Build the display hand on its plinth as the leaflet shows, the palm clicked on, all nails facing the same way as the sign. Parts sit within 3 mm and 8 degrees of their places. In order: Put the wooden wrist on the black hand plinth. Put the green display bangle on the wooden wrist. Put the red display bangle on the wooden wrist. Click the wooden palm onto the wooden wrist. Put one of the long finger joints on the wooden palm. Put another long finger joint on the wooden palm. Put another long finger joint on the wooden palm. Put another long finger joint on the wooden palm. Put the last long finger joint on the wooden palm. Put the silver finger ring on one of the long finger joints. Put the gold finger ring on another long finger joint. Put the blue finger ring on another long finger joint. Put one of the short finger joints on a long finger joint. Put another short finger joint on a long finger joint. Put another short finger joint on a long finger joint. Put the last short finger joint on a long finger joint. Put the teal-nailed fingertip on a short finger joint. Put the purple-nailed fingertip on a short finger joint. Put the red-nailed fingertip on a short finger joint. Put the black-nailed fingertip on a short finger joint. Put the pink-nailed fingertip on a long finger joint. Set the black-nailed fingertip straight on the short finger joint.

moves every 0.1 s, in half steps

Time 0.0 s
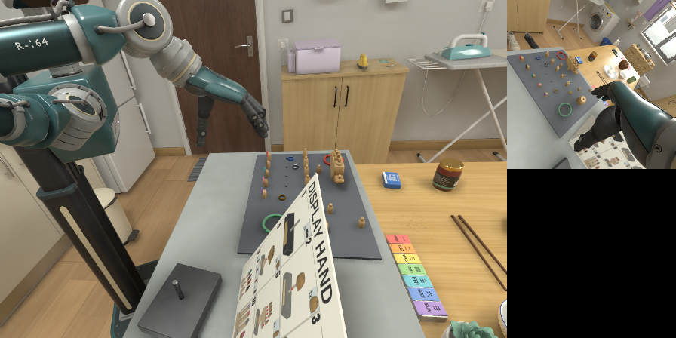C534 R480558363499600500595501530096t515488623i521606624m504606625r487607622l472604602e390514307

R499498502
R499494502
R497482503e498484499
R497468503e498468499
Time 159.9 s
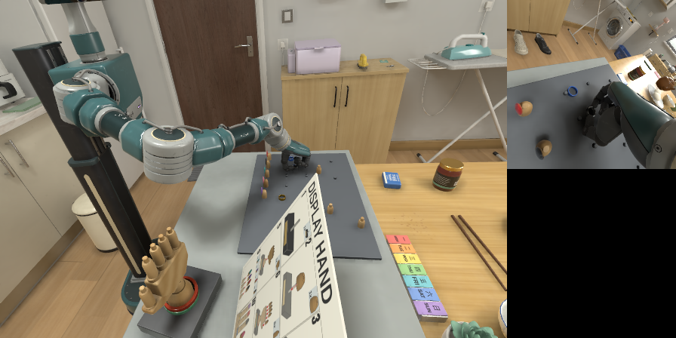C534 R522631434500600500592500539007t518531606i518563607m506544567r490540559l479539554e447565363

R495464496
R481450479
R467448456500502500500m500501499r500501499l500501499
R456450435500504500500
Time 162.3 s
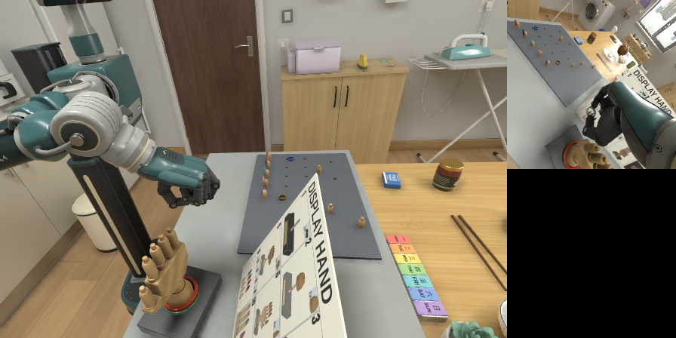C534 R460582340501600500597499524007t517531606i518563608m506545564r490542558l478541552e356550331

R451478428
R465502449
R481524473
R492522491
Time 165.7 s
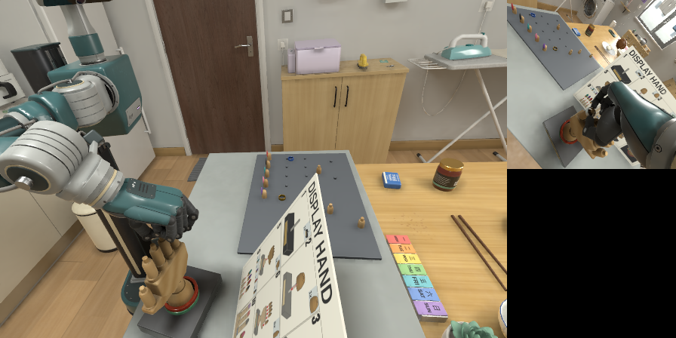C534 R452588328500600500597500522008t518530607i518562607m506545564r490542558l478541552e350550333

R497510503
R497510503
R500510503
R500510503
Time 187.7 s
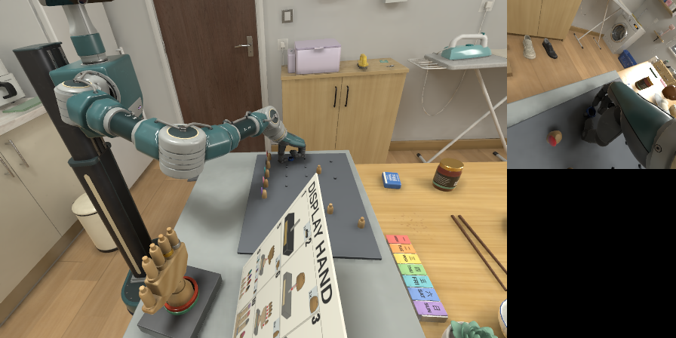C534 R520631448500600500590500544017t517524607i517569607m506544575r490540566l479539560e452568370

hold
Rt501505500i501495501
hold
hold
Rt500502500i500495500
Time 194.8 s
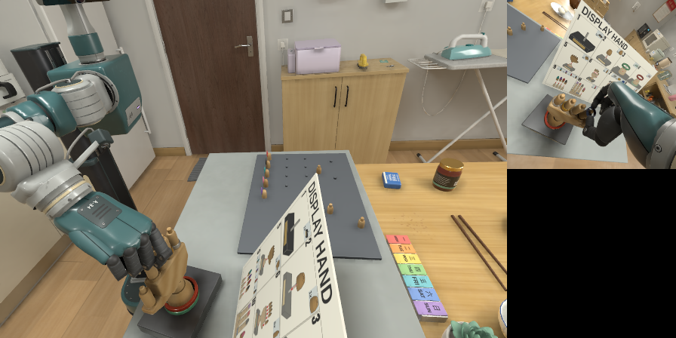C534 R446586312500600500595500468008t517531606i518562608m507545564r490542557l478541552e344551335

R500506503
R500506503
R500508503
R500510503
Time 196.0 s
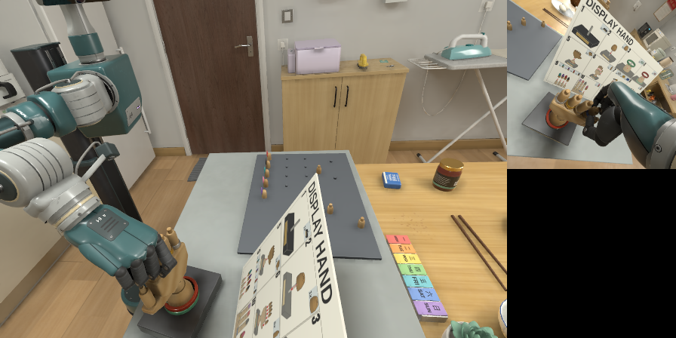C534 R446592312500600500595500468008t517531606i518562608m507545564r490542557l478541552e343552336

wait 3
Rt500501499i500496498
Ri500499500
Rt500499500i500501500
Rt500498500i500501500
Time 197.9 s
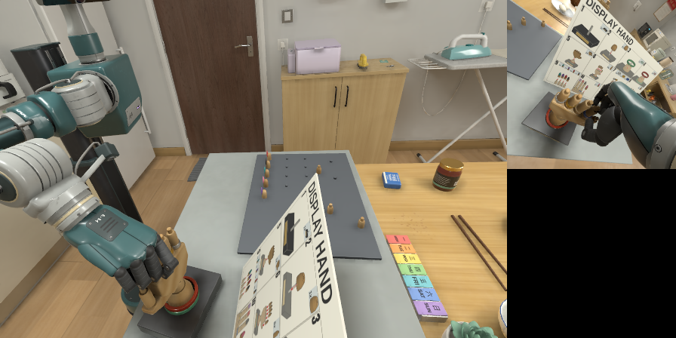C534 R446592312500600500595500468015t517526606i517568608m507543574r490542564l478540558e343552336

R500482503
R500464503r500499501l501499501
R500446503r500499501
R500436503
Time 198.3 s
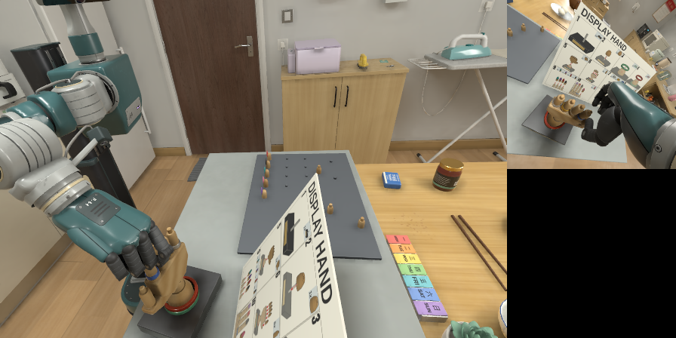C534 R446583312500600499595500468015t517526606i517568608m507543574r490541565l479539559e344551335

R500440503m500500501
R500450503
R500470503
hold
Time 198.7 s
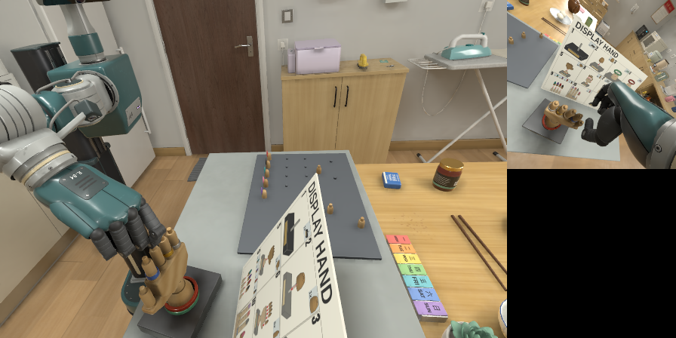C534 R446574312500600499595500468015t517526606i517568608m507543574r490541566l479539559e346550334

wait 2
Rt500499501i500501502
Rt501494509i500509511m499501512
Rt500481517i501523517m498515535
Rt499470515i505531513m499537546
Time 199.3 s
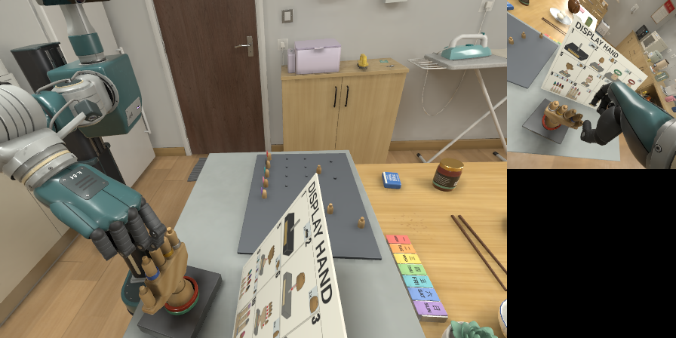C534 R446574312500600499595500468028t518519616i517579620m506545590r490541566l479539559e346550334

Rt498470507i505526504m501557536
Ri505514500m502542517
Rt499492499i503505499m501526502
Rt499497499m500512499
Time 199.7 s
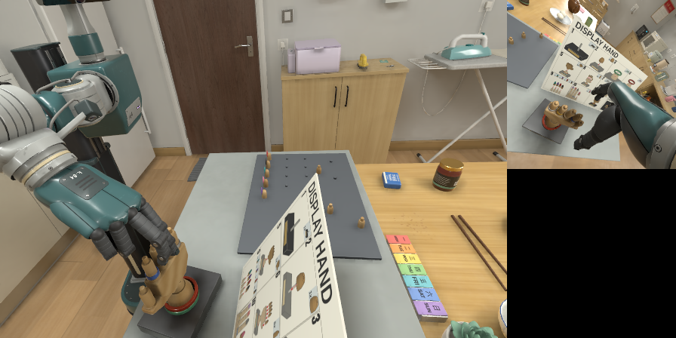C534 R446574312500600499595500468096t516490623i522605624m506597626r490541566l479539559e346550334

hold
hold
hold
hold
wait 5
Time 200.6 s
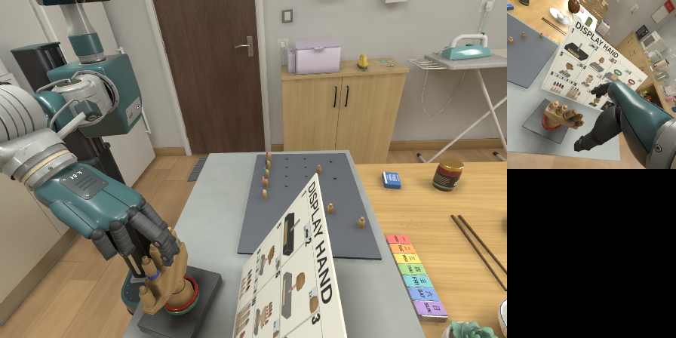C534 R446574312500600499595500468096t515488623i524606624m506606625r490541566l479539559e346550334

R510506519t500511502i500491501m500495500e507506495
R524514539t500516502i500486501m500490500e514504493
R538520560t500517501i500485501m500488500e522498490
R546526575500498500500t500512500i500487500m500488500e530496487
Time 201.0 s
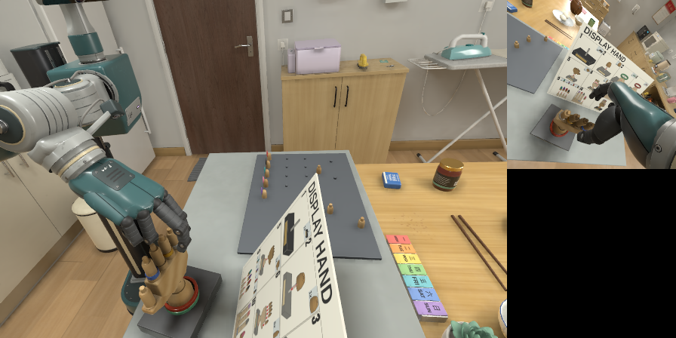C534 R451577319500600499595500468077t515503625i524592625m506597625r490541566l479539559e349550333

R553530583t500511500i500487500m500488500e539496486
R553532586500498500500t500513500i500488500m500488500e550494485
R557532587500496500500t500514500i500488500m500488500e557496483
R559532585500496500500t500511500i500488500m500488500e567498484
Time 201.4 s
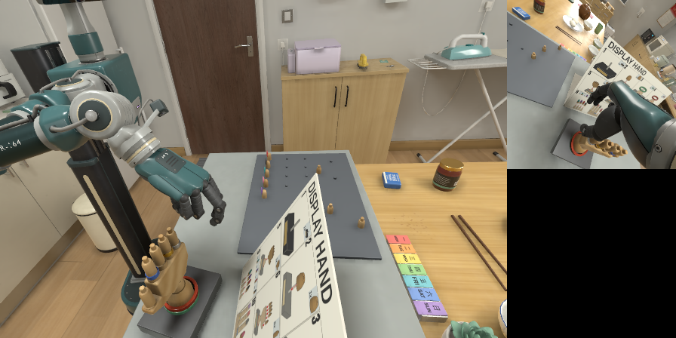C534 R463584337500600500595500470047t515518625i524577625m506582625r490541566l479539559e359549330

R561532582500496500500t500509500i500495500m500488500
R565532580500496500500t500502500i500495500m500489500
R569532576t500503500m500495500
R573532571501496498500t500500499i500499500m501500500
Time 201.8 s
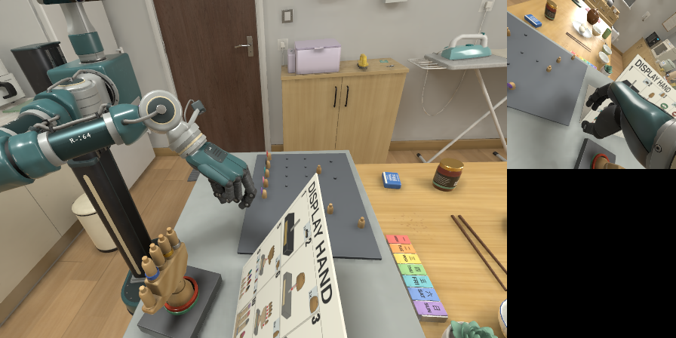C534 R479593356499600500596501473029t515525625i524568625m506569625r490541566l479539559e378549327

R576532568t500506499i500497500m500499500r500500499l500500499
R577532564498496499500t500501500i500499500m500498500r500500501l500500501
R581530559t500503500i500498500r500499500l501500500
R583530556500496500500t500498501i500501500r500500501l500500501
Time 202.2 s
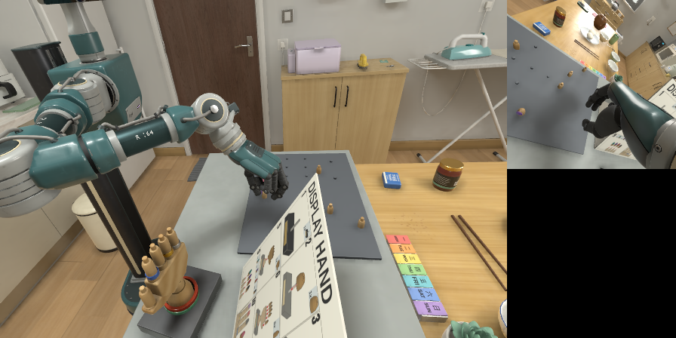C534 R497600369499600500597501475024t515528624i524567625m506568625r490540566l479539559e400551330

R583530554t500499500
R582532552500498497500e588514536
R580534551500498497500e584510541
R573536544
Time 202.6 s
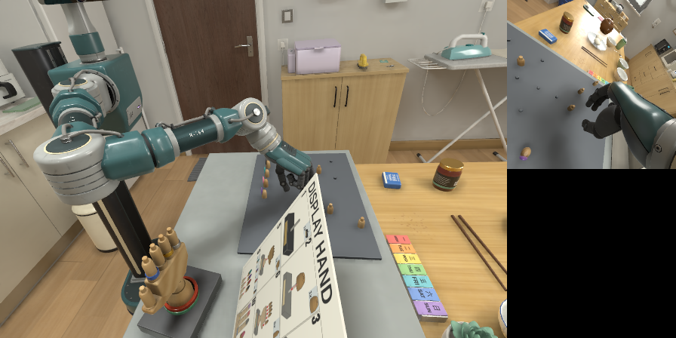C534 R516608380499600500597501477026t515527624i524568625m506567625r490540566l479539560e420554338

R548542531
R521544516
R505526504
hold
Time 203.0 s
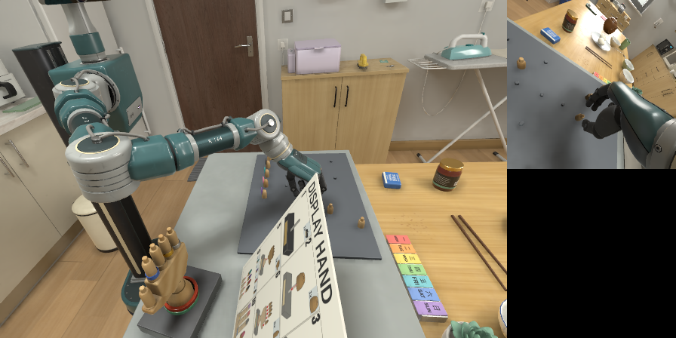C534 R520615382499600500597501477026t515527624i524568625m506567625r490540566l479539560e427558342

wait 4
R497498500
hold
R496498502
hold
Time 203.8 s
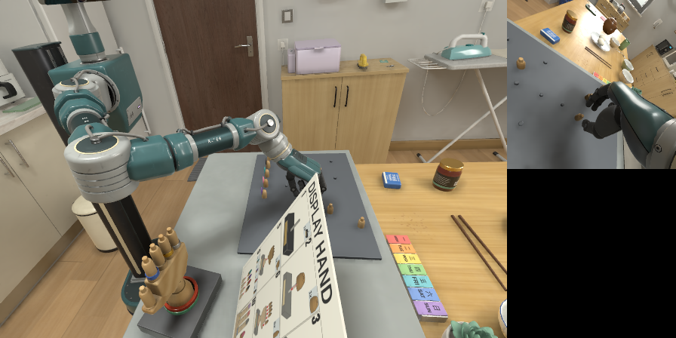C534 R520615382500600500597500477026t515527624i524568625m506567625r490540566l479539560e427558342

hold
hold
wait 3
R497522503
R497546503498498499500
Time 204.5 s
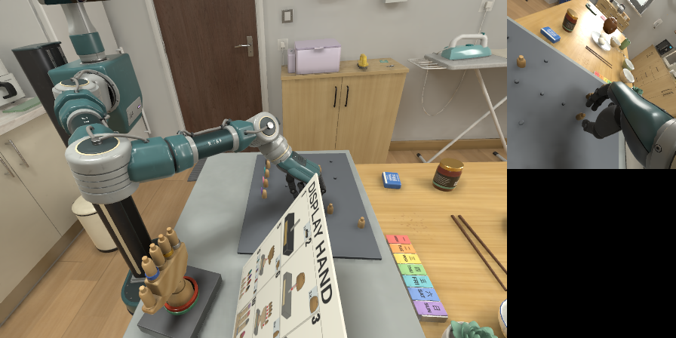C534 R520618382500600500597500477026t515527624i524568625m506567625r490540566l479539560e427558342

R497554503
R499542502
R497524500
hold
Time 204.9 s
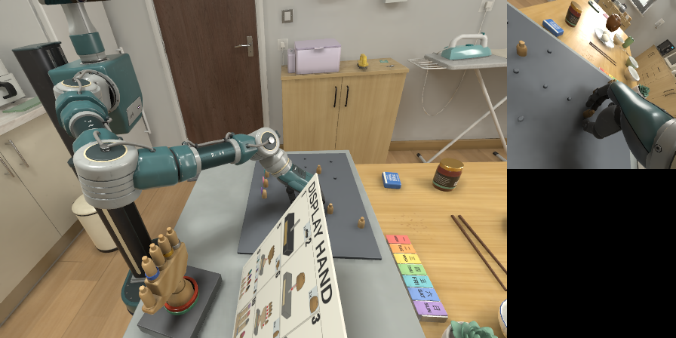C534 R520626382500600500598500478026t515527624i524568625m506567625r490540566l479539560e427562343

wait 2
Rt500502500i500497500m500497500
Rt500504500i500495500m500495500
Ri500495500m500495500
Rt500504500i500495500m500495500
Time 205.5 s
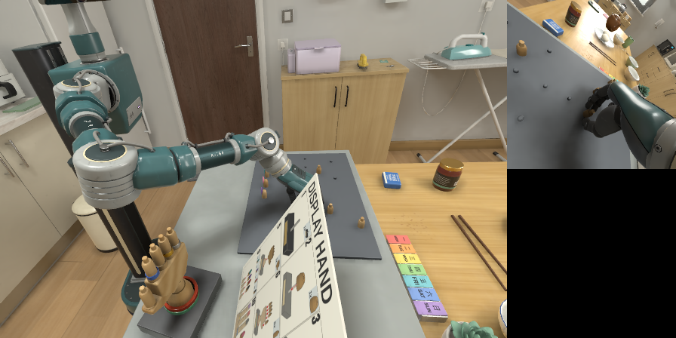C534 R520626382500600500598500478019t515530624i524563625m506563625r490540566l479539560e427562343

Rt500503500i500495500m500495500
Rt500503500i500495500m500495500
Rt500503500i500496500m500496500
Rt500502500i500499500
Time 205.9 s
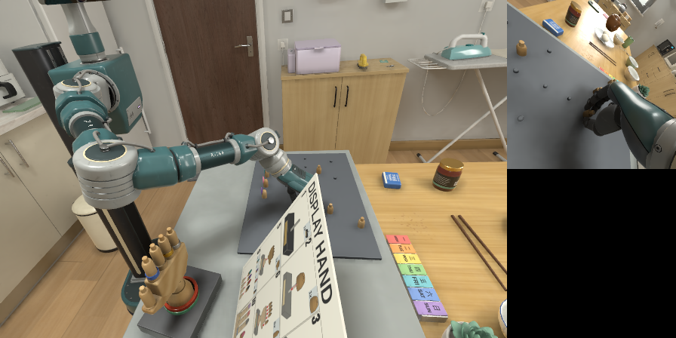C534 R520626382500600500598500478011t515532624i524559626m506558625r490540566l479539560e427562343

Rt500503499i499498499m500499499r500500499l500500499
Rt501508498i499496498m500497498r500500497l501500497
Rt501509497i499494498
Rt501510497m500496498r500500497l501501497
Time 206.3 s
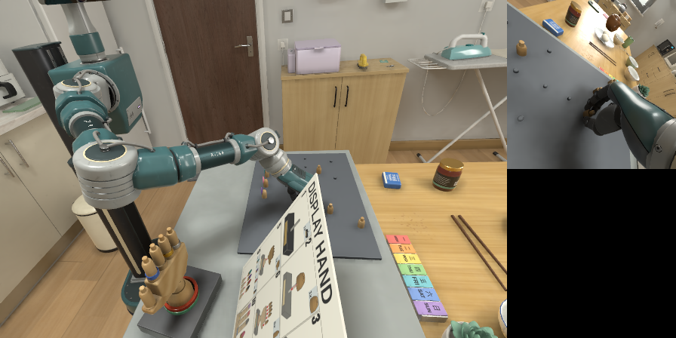C534 R520626382500600500598500478008t515534624i524558625m506556625r490540564l479539557e427562343

Ri499494498r500500497l501500497
Rt501506498i499494498m500498499r500500497l500500498
Rt501505499m500499500r500500497l500500498
R497496503r500500497l500500498
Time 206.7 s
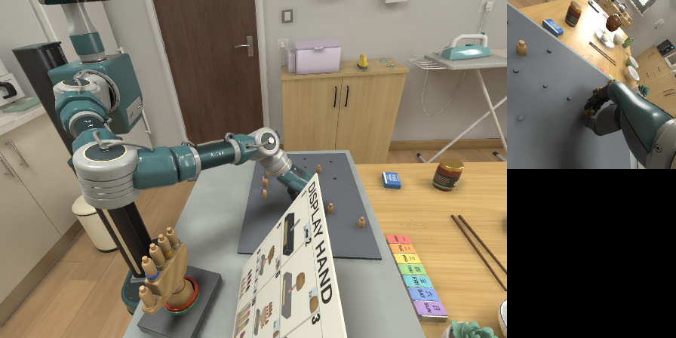C534 R520626382500600500598500478008t515534624i524558625m506556624r490540560l479540555e427562343

R497482503i499495499r500501498l500501498
R496464499
R484444488
R469430478r499501499l500501499e468468475
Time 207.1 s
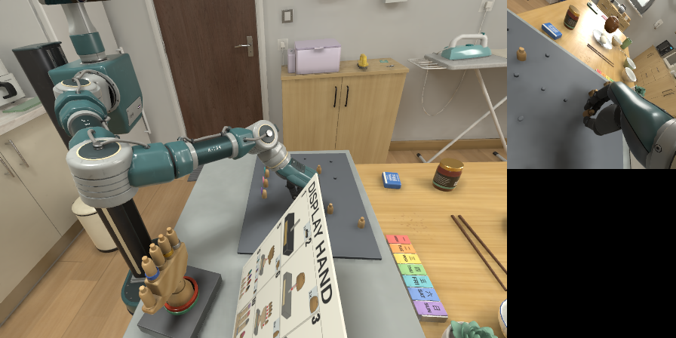C534 R520621382500600500598500478008t515534624i524558626m506556625r490541559l479540553e425559341

R451430465
R437436453
R430444447500498503500t502507498i498494498r500501499
R427452444t502508497m500498499
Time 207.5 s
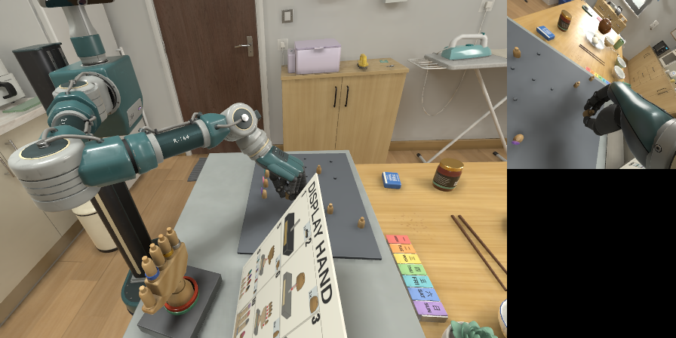C534 R506605372500600500598500478008t515534624i524558626m506556625r490542558l478541552e411554334

R425454443t502509497r500501499l500500499e411480471
R425454443t501509497i499492497m500497499r500501499
R425454443
R424456444500498503500
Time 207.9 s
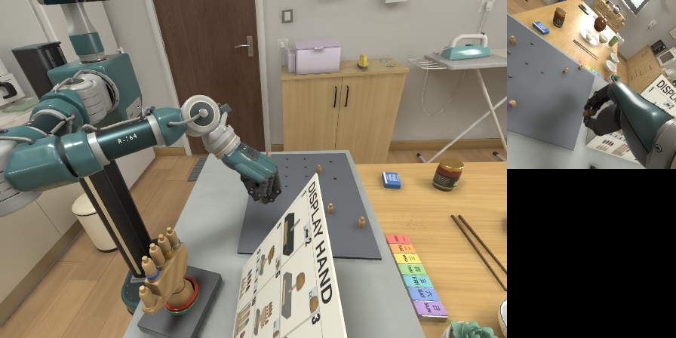C534 R490596359500600499598500479007t515534624i524558626m506555625r490543556l478541551e392550328

R425454443
R425454443t502508498i498493498m500499500r500500499
R425454443i498494498
R424454444500498500500t502507499
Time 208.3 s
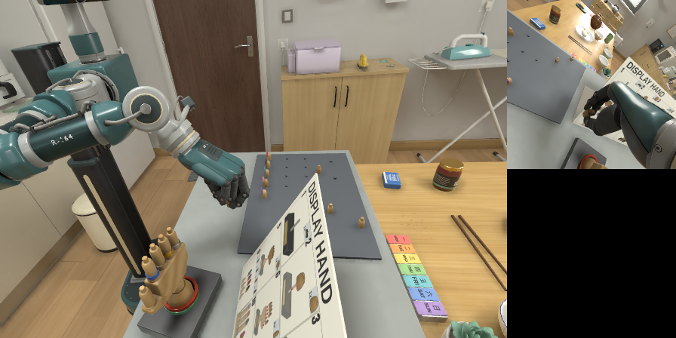C534 R476587348499600500598501480007t515534624i524558626m506555625r490543556l478541551e372549328

R424454444500498503500t502506499i499494498r500500501
R425454443500498503500l501500501
R427460444t502508498
R433468449
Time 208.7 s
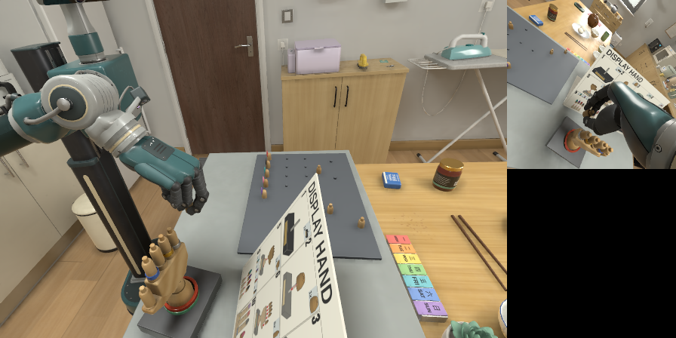C534 R458576334499600499598501481008t515534624i524558626m506555625r490543557l479541552e356549331

R452496464
R475522481
R490522494i498493498r500500499
hold
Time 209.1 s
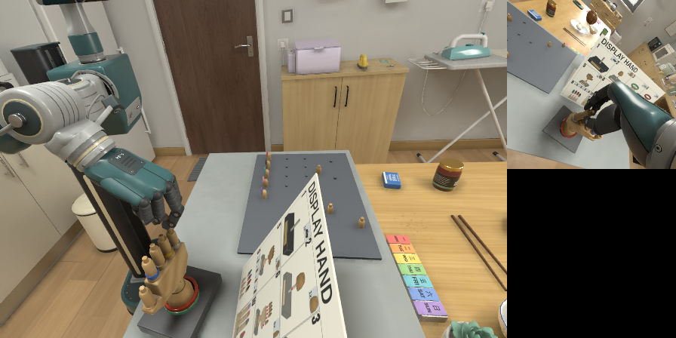C534 R451578328499600500598501481008t515534624i524558626m506555625r490543557l479541552e348550333

hold
hold
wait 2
R502500504
hold
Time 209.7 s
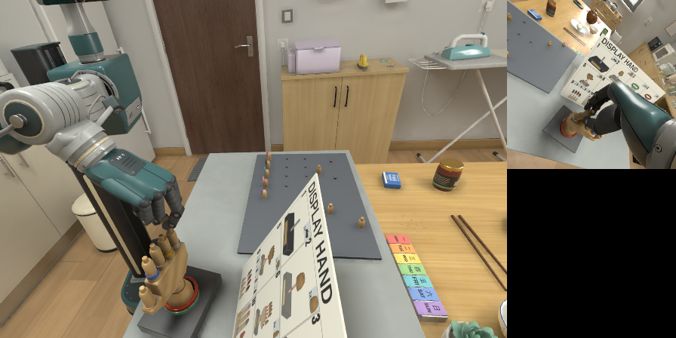C534 R451578328498600500598501481008t515534624i524558626m506555625r490543557l479541552e349550333

hold
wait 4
R500502500503500500500
R500506500507500501500
R500508500509500502500
